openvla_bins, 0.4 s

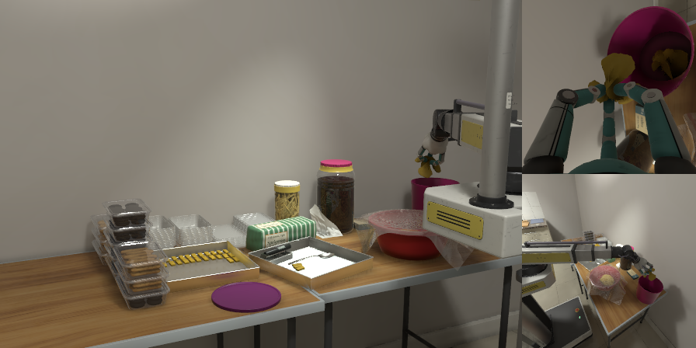R 640 -58 2140, 3 53 85, -37 79 -48, 13, tips 0 -13 146, 14 9 145, -12 7 145. Camera 614, -1 -98 -19

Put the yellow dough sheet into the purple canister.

151 124 145 127 134 128 19 128 128 128 128 128 128 128 128 128
